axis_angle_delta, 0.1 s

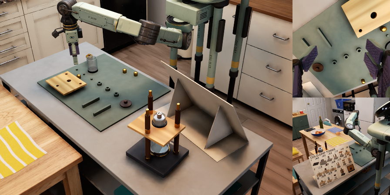R 728 -202 1035, 0 1 -100, -51 -86 -1, 86. Base. Camera 1470 1071 1828, -56 -59 -58, -72 69 -1

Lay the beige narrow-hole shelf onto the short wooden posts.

position: -0.1 -4.3 -3.8; rotation: -0.06 0.02 1.00 7.5
base: 0.0 0.0 0.0
